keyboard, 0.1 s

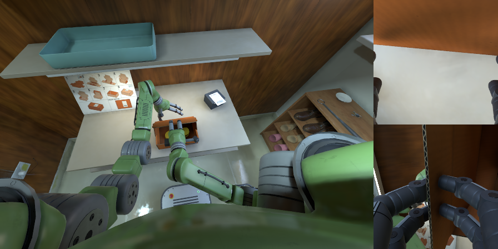R -56 524 318, -14 35 93, 5 94 -34, 0, tips 18 -4 146, 18 10 145, -18 10 145, -18 -4 145. L -104 671 475, 37 93 4, -92 37 -9, 126, tips 18 74 146, 18 -74 147, -18 -74 147, -18 74 147. Base. Camera 779, 0 86 51, 100 0 0

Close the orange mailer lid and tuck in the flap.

R> f1 s2 i2
